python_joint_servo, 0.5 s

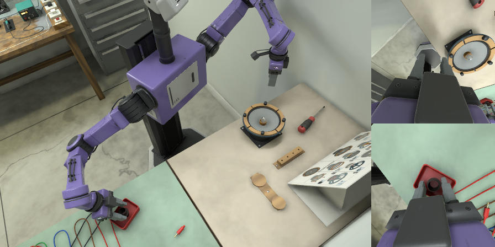R joints 131 131 78 112 -34 -134 -9, 282 -551 47, 29 32 -90, 74 -68 0, 42. L joints 159 49 41 111 -17 -105 103, 428 239 181, 0 0 -100, 46 -89 0, 42. Torso joints 609. Base. Camera 743 -567 1000, -45 39 -80, 75 65 -10
right.servo_j([2.283, 2.279, 1.356, 1.948, -0.593, -2.338, -0.156])
right.gripper.move(0.042)
left.servo_j([2.769, 0.847, 0.716, 1.943, -0.295, -1.831, 1.797])
left.gripper.move(0.042)
torso.move(0.609)
base.move(0.000, 0.000, 0.000)

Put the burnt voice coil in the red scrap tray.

right.servo_j([2.074, 2.232, 1.684, 2.044, -0.271, -2.453, 0.085])
left.servo_j([2.769, 0.849, 0.716, 1.946, -0.297, -1.830, 1.798])
